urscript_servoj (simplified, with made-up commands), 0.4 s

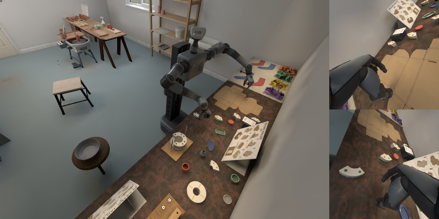R joints 67 89 -96 130 74 -34 -2, 446 -231 874, -7 -20 -98, 48 85 -21, 32, tips 16 14 123, 26 79 125, 6 44 74, -13 40 66. L joints 13 94 -32 86 127 -39 -47, 518 540 907, 3 -4 -100, -90 44 -5, 31, tips 16 -14 123, 26 -78 125, 6 -44 75, -13 -40 66. Torso joints 680. Base. Camera 788 -1113 1859, -48 50 -72, 69 72 4
right: servoj([1.1701, 1.5593, -1.6754, 2.2745, 1.2913, -0.5919, -0.0404])
right: rq_move(171)
right: set_thumb([0.016, 0.014, 0.123])
right: set_index([0.026, 0.079, 0.125])
right: set_middle([0.006, 0.044, 0.074])
right: set_ring([-0.013, 0.040, 0.066])
left: servoj([0.2210, 1.6390, -0.5559, 1.5015, 2.2095, -0.6852, -0.8261])
left: rq_move(173)
left: set_thumb([0.016, -0.014, 0.123])
left: set_index([0.026, -0.078, 0.125])
left: set_middle([0.006, -0.044, 0.075])
left: set_ring([-0.013, -0.040, 0.066])
set_torso([0.680])
set_base([0.000, 0.000, 0.0000])

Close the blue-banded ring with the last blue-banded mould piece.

right: servoj([1.1121, 1.4516, -1.7228, 2.3947, 1.1307, -0.6533, -0.1899])
right: rq_move(170)
right: set_thumb([0.017, 0.014, 0.123])
left: servoj([0.2213, 1.6295, -0.5594, 1.4971, 2.2039, -0.6819, -0.8287])
left: set_thumb([0.016, -0.013, 0.123])
left: set_index([0.026, -0.079, 0.125])
left: set_middle([0.006, -0.044, 0.074])
set_torso([0.685])
set_base([0.000, 0.000, -0.0003])
